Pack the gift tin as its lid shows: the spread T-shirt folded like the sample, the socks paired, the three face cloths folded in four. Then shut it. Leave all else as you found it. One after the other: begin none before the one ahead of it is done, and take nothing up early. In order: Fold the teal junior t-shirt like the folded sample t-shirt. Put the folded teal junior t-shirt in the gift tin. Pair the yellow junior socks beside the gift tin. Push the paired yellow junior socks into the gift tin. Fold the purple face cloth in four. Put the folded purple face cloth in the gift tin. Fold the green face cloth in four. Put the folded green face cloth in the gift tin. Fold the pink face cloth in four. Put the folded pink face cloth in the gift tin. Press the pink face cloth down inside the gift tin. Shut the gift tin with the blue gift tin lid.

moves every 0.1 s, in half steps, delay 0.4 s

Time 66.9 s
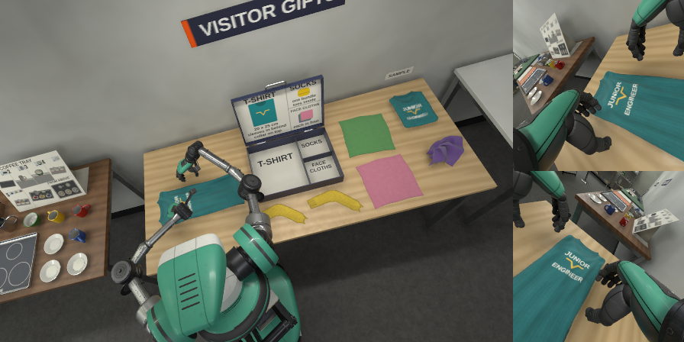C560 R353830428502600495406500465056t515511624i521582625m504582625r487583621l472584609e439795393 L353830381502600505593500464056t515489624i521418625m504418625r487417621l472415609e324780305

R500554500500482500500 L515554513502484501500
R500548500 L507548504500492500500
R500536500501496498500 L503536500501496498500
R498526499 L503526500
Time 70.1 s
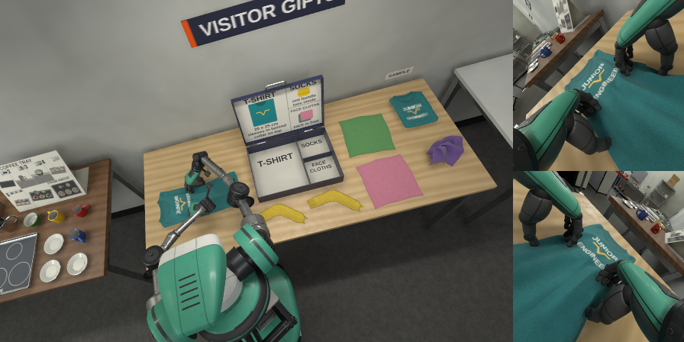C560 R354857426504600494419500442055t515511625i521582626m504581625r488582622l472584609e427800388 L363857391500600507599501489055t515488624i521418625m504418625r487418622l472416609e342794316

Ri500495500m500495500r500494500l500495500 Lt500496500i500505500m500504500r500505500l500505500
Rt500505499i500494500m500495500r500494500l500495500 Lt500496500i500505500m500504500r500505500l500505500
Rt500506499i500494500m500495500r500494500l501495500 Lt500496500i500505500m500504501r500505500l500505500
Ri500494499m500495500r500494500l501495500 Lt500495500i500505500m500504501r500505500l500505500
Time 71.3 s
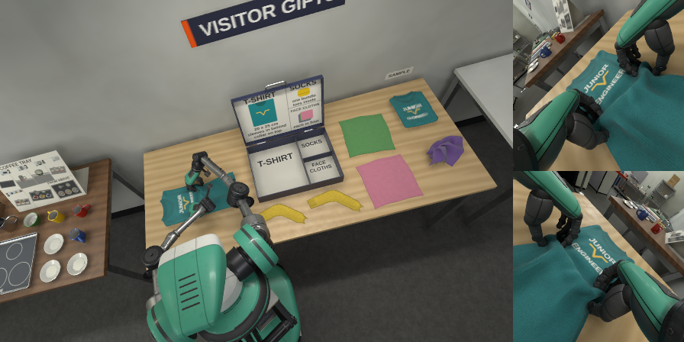C560 R353857426504600494419500442026t515524624i521564626m504565625r487560622l472564609e427800387 L363857391500600507599501489025t515474625i521436626m504433625r488437622l472436609e342794315

Rt499506500i500495500m500496501r500494500l500495500 Li500507499m500505500r500505500l500505500
Rt499507500i500494500m500496501r500495500l500494500 Lt500495500i500506500m500505500r500505500l500505500
Rt500507499i500493499m500496500r500495500l500494500 Lt500494500i499507499m500505500r500505500l500505500
Rt500508499i500492498m500495500l501495500 Lt500493500i499508499m500505500r500506500l500505500
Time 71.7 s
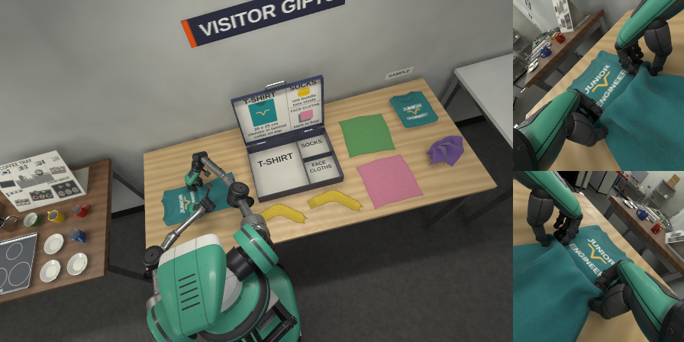C560 R353857426504600494419500442014t516529625i521557626m504559625r487554622l472558609e427800387 L363857391500600507599501489013t515469625i521443626m504439625r488444622l473442609e342794315

Ri500493498m500495500 Lt500497499i499508498m500506500r500505500l500504500
Rt500504499m500495500 Lt500488497m500503499
Rt500506498i499497499m500499499 Lt502475491i499513495m500506497
Rt501519495i499491497m500496498 Lt503464485i498519492m500508496
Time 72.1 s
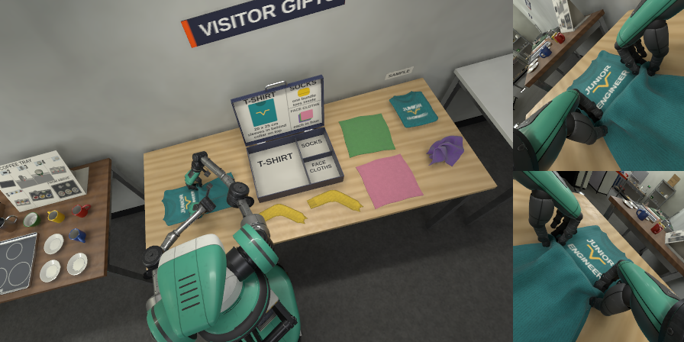C560 R353857426504600494419500442007t515532625i521552626m504555625r487548622l472550610e427800387 L363857392500600507599501489008t515468626i521446627m504443626r487450622l472449609e342794315

Rt502531489i498485494m500494497 Lt504463483i498520491m500508496
Rt504537484i498482492m500491496 Li497520491
hold
Ri498481491
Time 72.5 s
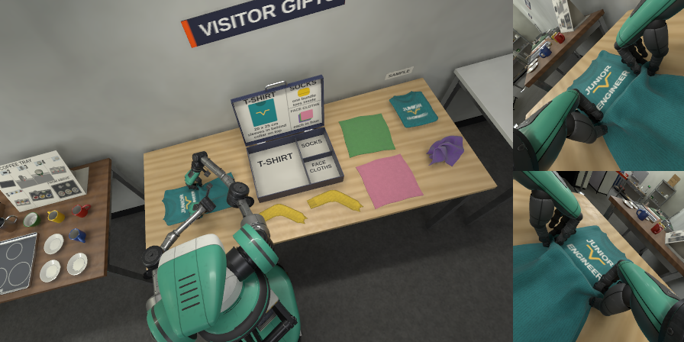C560 R354857426504600494419500442004t516533625i521550626m504553625r487548622l473549609e427800388 L363857392500600507599500489003t515466625i522448626m504446625r487452622l472451609e342794315

hold
Rt504535484
hold
Rt503535484
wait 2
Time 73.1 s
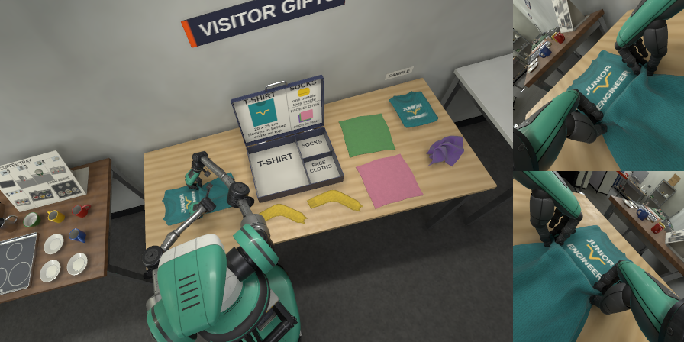C560 R354857426504600494419500442002t516535625i522551626m503553625r487548622l473549609e427800388 L363857391501600507599500489003t516465625i522448626m504446625r487452622l472451609e342794315

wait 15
R502500501 L500498500
R502492501 L501492498
R500482503 L500482497
R499472502 L500472497
R500464500e509482508 L500464497
R500460500 L503460497
R502460501 L501460498
R500460500 L500462500
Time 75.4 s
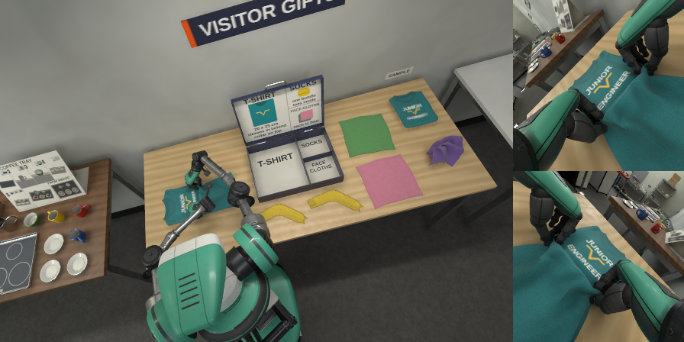C560 R354855427504600494419500442002t516535625i522552626m503553625r487548622l473549609e428799388 L363855391501600507599500489003t516465625i522448626m504446625r487452622l472451609e341792315

R500460500 L500460500
R500460500 L501460498
R500460500 L501460498e497490500
R501460498 L500460497
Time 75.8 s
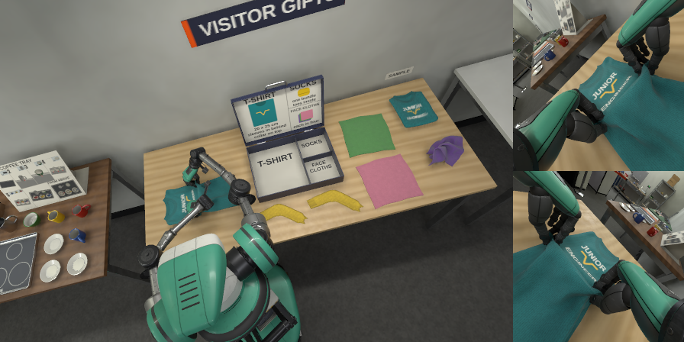C560 R354847427504600494419500442002t516535625i522552626m503553625r487548622l473549609e430796390 L363847391501600507599500489003t516465625i522448626m503446625r487452622l472451609e340788315

R501460498 L498460499
R500460500 L500462500e499472502
R500466500 L500466500e500468503
R500472500 L501472498e499472502
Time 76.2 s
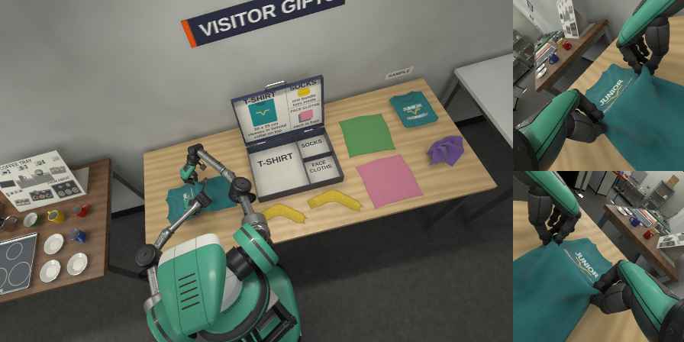C560 R354838427504600494419500442002t516535625i522552626m503553625r487548622l473549609e431793391 L363838391501600507599500489003t516465625i522448626m503446625r487452622l472451609e339785315

R500478500 L501480498e498482499
R500484500 L500486500
L500490500
hold
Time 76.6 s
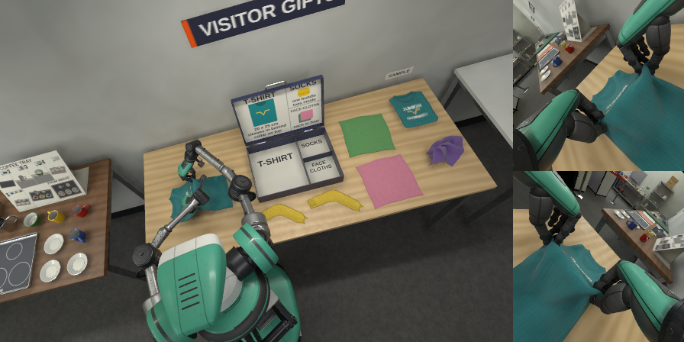C560 R354831427504600494419500442002t516535625i522552626m503553625r487548622l473549609e431790392 L363831391501600507599500489003t516465625i522448626m503446625r487452622l472451609e338779316

hold
R500498500
hold
hold
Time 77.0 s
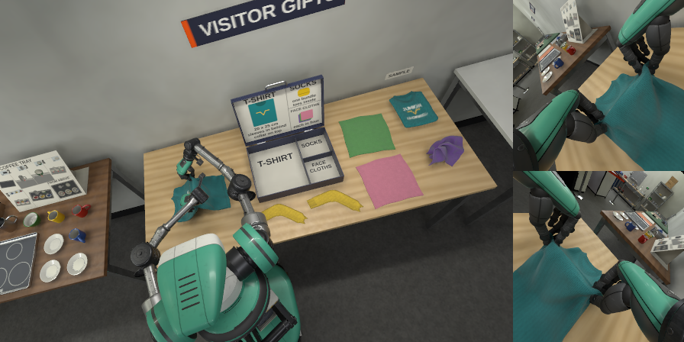C560 R354828427504600494419500442002t516535625i522552626m503553625r487548622l473549609e431789392 L363828391501600507599500489003t516465625i522448626m503446625r487452622l472451609e339778316

hold
L501498498
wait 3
R501488498 L500490500
R501478498 L498478499
R500464500 L500466497e498472499
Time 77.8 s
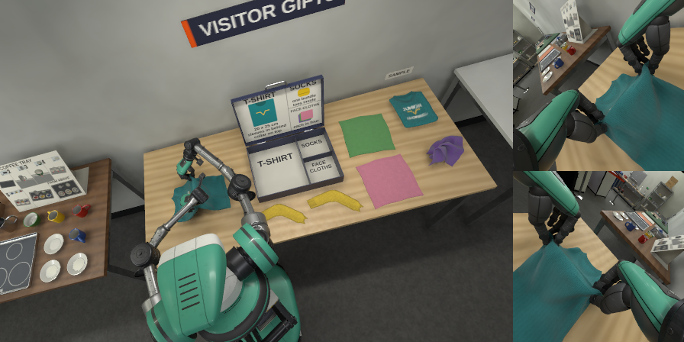C560 R354828427504600494419500442002t516535625i522552626m503553625r487548622l473549609e431789392 L363828391501600507599500489003t516465625i522448626m503446625r487452622l472451609e339777316

R500456500500502500500 L500458497e498458496
R501448498 L500448497500502500500
R501444498 L498444499e501458496
R501440498500502500500 L498442499500504500500e502450494
R501440498500504500500 L498440499e502452491
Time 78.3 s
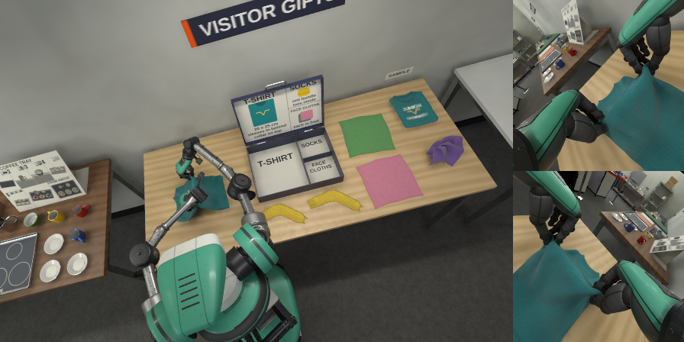C560 R354823427504600494418500442002t516535625i522552626m503553625r487548622l473549609e431786392 L363823391501600507599500489003t516465625i522448626m503446625r487452622l472451609e338772315

R503438500500506500500 L498438496500506500500e502452491
R504434498500506500500 L497436497500508500500e503450490
R503436497500508500500e498482499 L494438495499508502500e502452486
R504438495500508500500e504470501 L492438494500508500500e501450483
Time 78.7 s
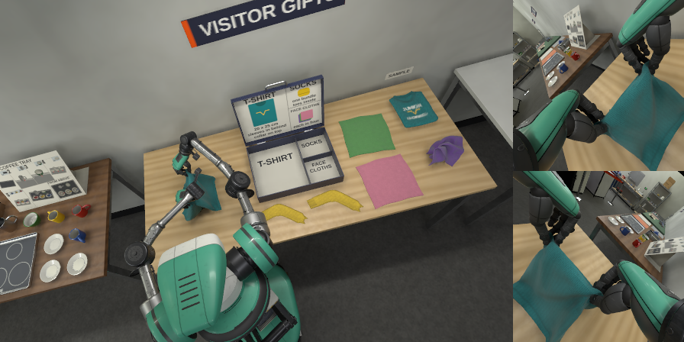C560 R354811427504600494417500444002t516535625i522552626m503553625r487548622l473549609e430781392 L363811391501600507599500487003t516465625i522448626m503446625r487452622l472451609e339763314

R504450495500508500500 L492450491498508499500e497460482
R505454497500510500500 L492454494500512500500
R507466495500516500500 L490466494500516500500
R507472495500520500500 L487470494500520500500t503465484
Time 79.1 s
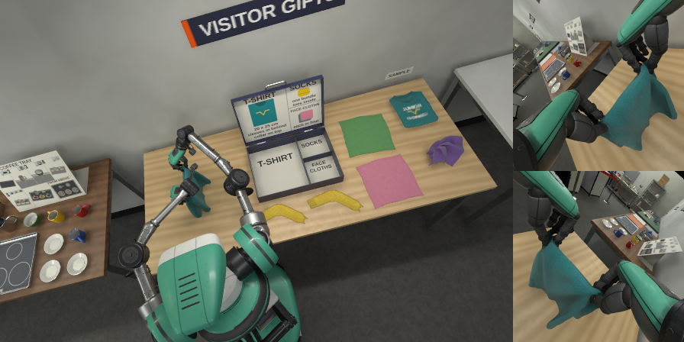C560 R354798426504600494415500448002t516535625i522552626m503553625r487548622l473549609e430776393 L362798390501600507598501482002t516465625i522448626m503446625r487452622l472451609e339752311

R508474494500522500500 L485474493500522500500
R509476492500522500500 L484476492500522500500
R511478491500522500500 L482478490500522500500
R512480489500522500500 L482478490500522500500
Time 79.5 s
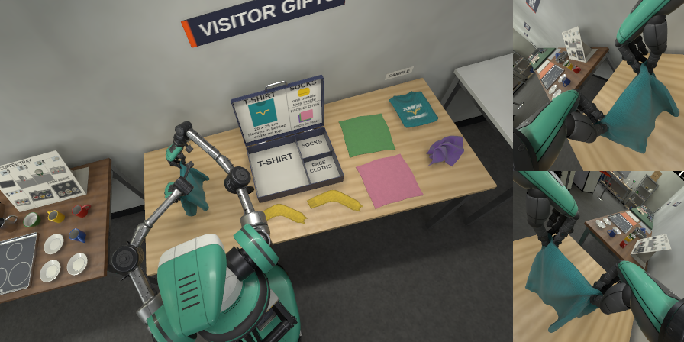C560 R356789425503600494410500456002t515535625i522552626m503553625r487548622l473549609e434774394 L360789389502600507596500472002t516465625i522448626m503446625r487452622l472451609e336748307

R512480489500522500500 L479480491500522500500
R512482489500522500500 L478482492500522500500
R510482488500522500500 L475484492500522500500
R509484486498522499500 L475484492500522500500
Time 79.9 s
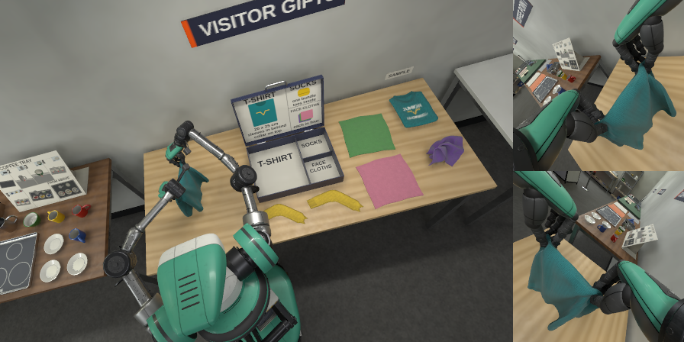C560 R357784424502600494404500471002t515535625i522552626m503553625r487548622l473549609e441775396 L356785387503600506590500457002t517464625i522447626m503446625r487452622l472451609e330746302

R506486487498522499500 L475484492500522500500
R504486485500522500500 L474486494500522500500
R501486483500522500500 L472488493498522499500
R498486483500522500500 L471488491498522499500
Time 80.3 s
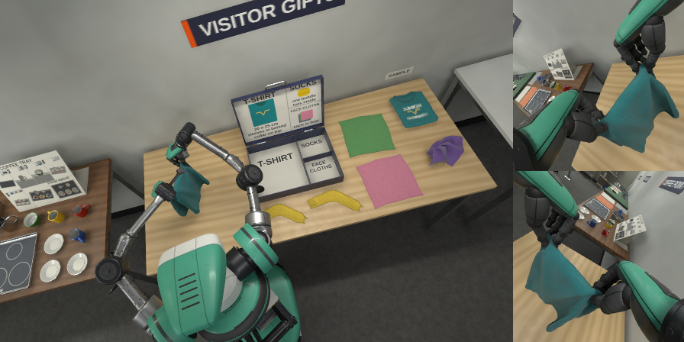C560 R360781421501600494401500488002t514535625i522551626m503553625r487548622l473549609e447776397 L351781386504600506582500443002t517464625i522447626m503447625r487453622l472451609e324746296

R496488483500522500500 L470486493501522498500
R493488481500522500500 L468486492501522498500m501507497
R490488478500522500500 L465488492500522500500
R488488477500522500500 L464488493500522500500
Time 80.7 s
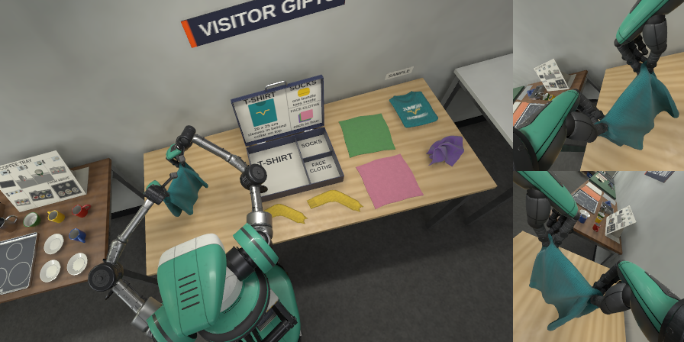C560 R360778418500600493400500504002t514535625i522551626m503553625r487548622l473549609e450776397 L346778384505600505572500430002t517464625i522447626m504447624r487453622l472451609e319747291

R486488476500522500500 L462488492500522500500
R485490474500522500500m502490495 L461490491500522500500
R481490473500522500500e493484499 L458492491500522500500
R479492472500522500500 L458492491500522500500
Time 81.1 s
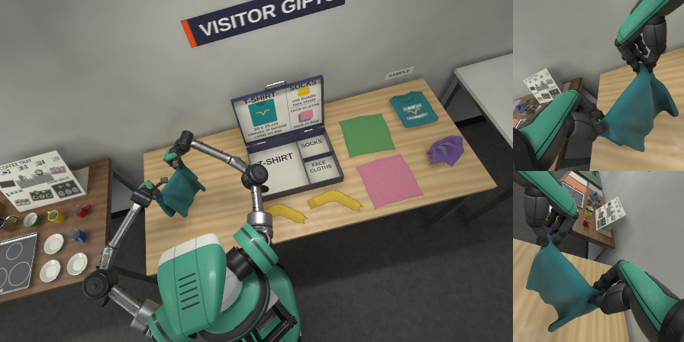C560 R358776414498600493402500520002t513535625i522551626m503553626r487548622l473549609e450775397 L339776383506600504560500420002t518464625i522447626m504447625r487453622l472451609e314750286

R481494476498518499500 L464492493500520500500
R484494479500516500500 L470494493500516500500
R489496485500512500500 L477496496500512500500i497522490
R492496488500508500500 L484496497500508500500
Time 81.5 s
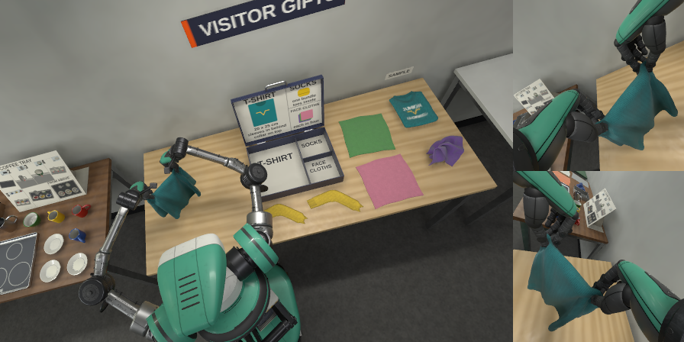C560 R355774409497600494407500536002t513535625i522551626m505554626r487548622l473549609e449773397 L330774381506600503546500411002t518464625i522447627m504447625r487453622l472451609e310753281

L493498499500504500500
hold
hold
hold
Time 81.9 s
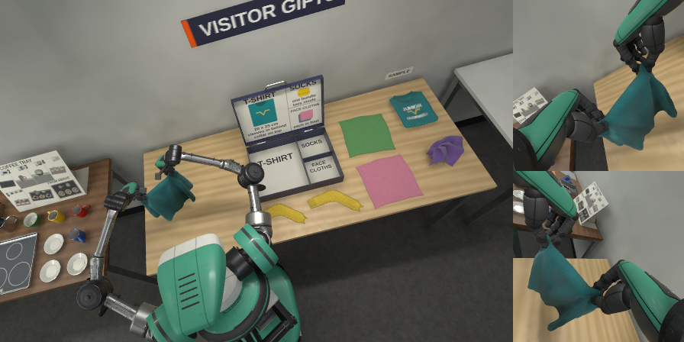C560 R351773405497600494411500546002t513535625i522551626m505554626r487548622l473549609e446771396 L324773380506600502536500407002t519464625i522446627m504448624r487453622l472451609e309754279

hold
hold
hold
hold
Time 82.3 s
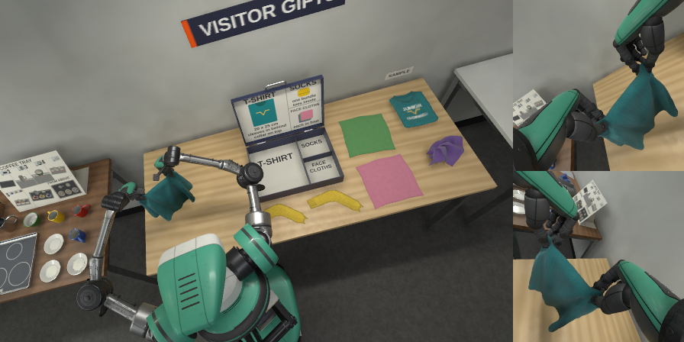C560 R351773404497600494411500546002t513535625i522551626m505554626r487548622l473549609e446771396 L324773380506600502535500406002t519464625i522446627m504448624r487453622l472451609e309755279

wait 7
B499497497
B497490491
L503498500 B495482483
B493474475
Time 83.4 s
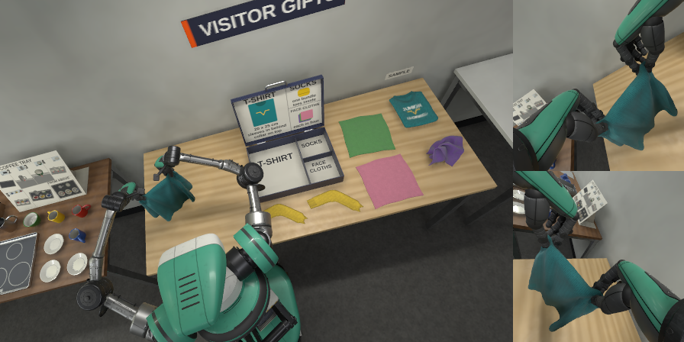C560 R351773404497600494411500546002t513535625i522551626m505554626r487548622l473549609e446771396 L324773380506600502535500406002t519464625i522446627m504448624r487453622l472451609e309755279

B491467467
B488461461
B487456456
B485452452
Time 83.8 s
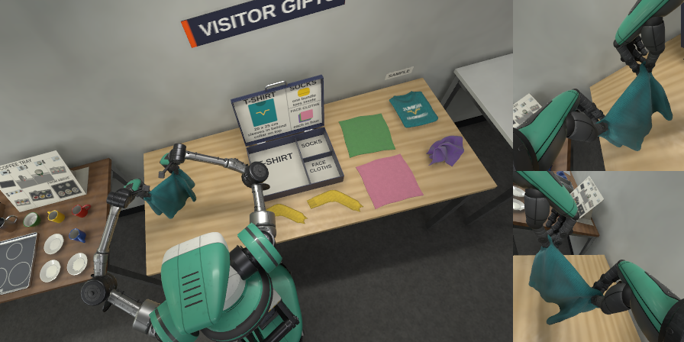C560 R363773410497600494414500550002t513535625i522551626m505554626r487548622l473549609e458771398 L334773387507600502530500405002t519463625i522446627m504448624r487453622l472451609e315755287

B484448449
B483446447
R504498498 L504498498 B484446447
B484448447
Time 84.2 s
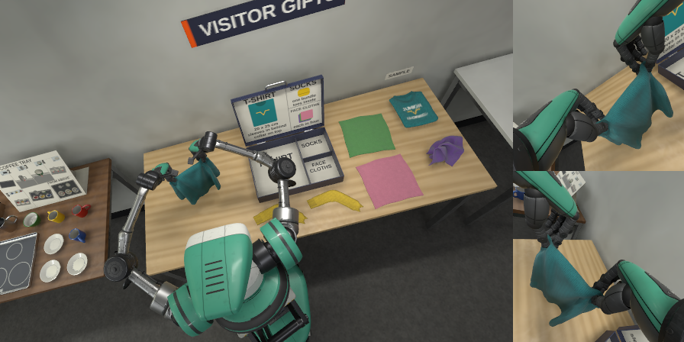C560 R398773425496600495421500561002t512536625i522551626m505554626r487548622l473549609e490771400 L366773405507600501518500402001t519463625i522446627m504448624r487453622l472451609e335755308

B484449450
B485453453
B487457458
B489463463
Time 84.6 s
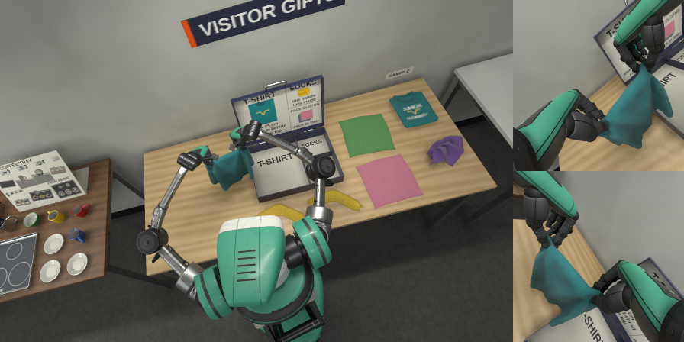C560 R444773436495600495431500573002t512536625i522550626m505554626r487548622l473549609e531771397 L410773422507600500503500400001t519463625i522446627m504448624r487453622l472451609e362755330

B491469470
B494477477
B496485485
hold
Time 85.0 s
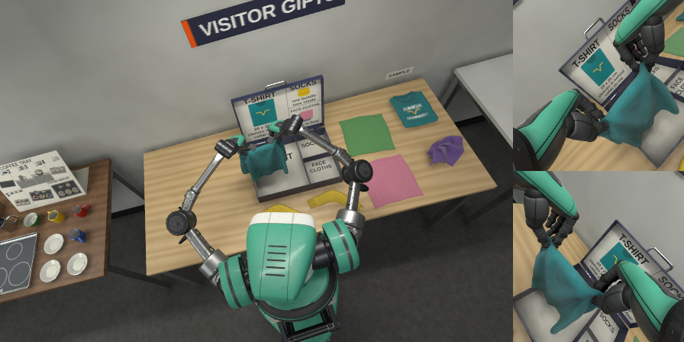C560 R481773439494600496441500581002t511536625i522550626m505555626r487548622l473549609e563771390 L446773429506600499490500400001t520463625i522446627m504448624r487453622l472451609e387755345

hold
hold
hold
hold
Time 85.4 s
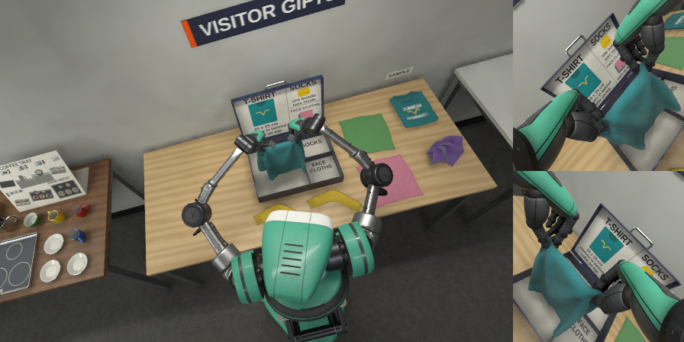C560 R496773439494600496445500583002t511536625i522550626m505555626r487548622l473549609e574771387 L460773431506600499485500401001t520463625i522446627m504448624r487453622l472451609e397755350

hold
hold
hold
hold
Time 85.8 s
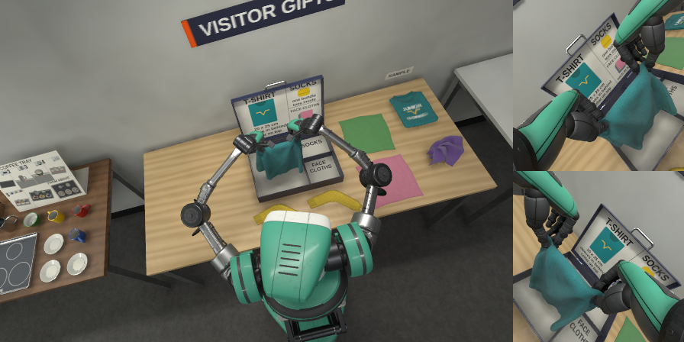C560 R494773439494600496445500583002t511536625i522550626m505555626r487548622l473549609e574771387 L459773431507600499485500401001t520463625i522446627m504448624r487453622l472451609e397755350

hold
hold
hold
hold
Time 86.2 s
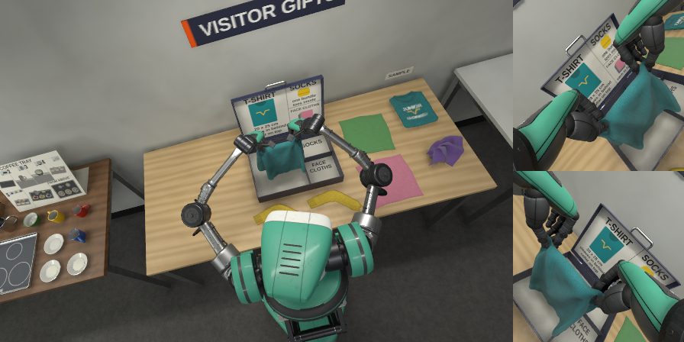C560 R494773439494600496445500583002t511536625i522550626m505555626r487548622l473549609e574771387 L458773431507600499485500401001t520463625i522446627m504448624r487453622l472451609e397755350

hold
hold
hold
hold
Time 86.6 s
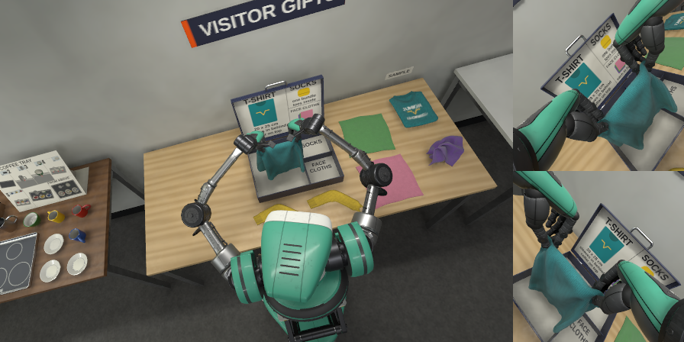C560 R495773439494600496445500583002t511536625i522550626m505555626r487548622l473549609e574771387 L459773431507600499485500401001t520463625i522446627m504448624r487453622l472451609e397755350

hold
hold
hold
hold
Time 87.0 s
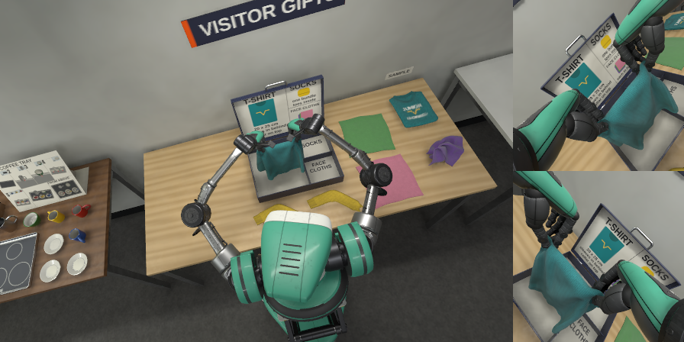C560 R495773439494600496445500583002t511536625i522550626m505555626r487548622l473549609e574771387 L459773431507600499485500401001t520463625i522446627m504448624r487453622l472451609e397755350

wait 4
R496502507 L498500506
R493504515503500500500 L493504515503500500500
R488506524504500501500 L487508525506500502500
R483508530507500501500 L482510531507500501500
R479512537509500502500 L481510536507500501500
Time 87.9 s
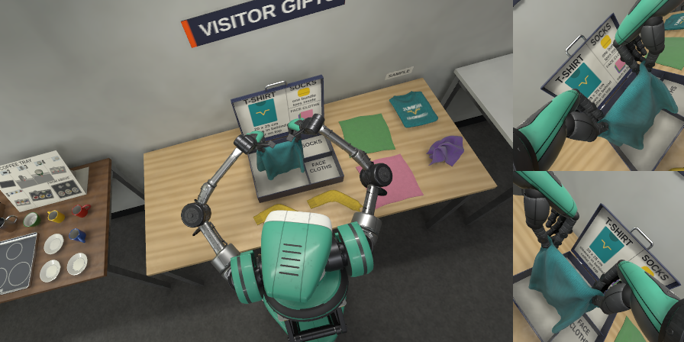C560 R494773439494600496445500583002t511536625i522550626m505555626r487548622l473549609e574771387 L459773431507600499485500401001t520463625i522446627m504448624r487453622l472451609e397755350

R479514540509500502500 L479512540509500502500
R481514541509500502500 L481514541509500502500
R483516543509500502500 L483516543509500502500
R483516543510500503500 L483516543509500502500
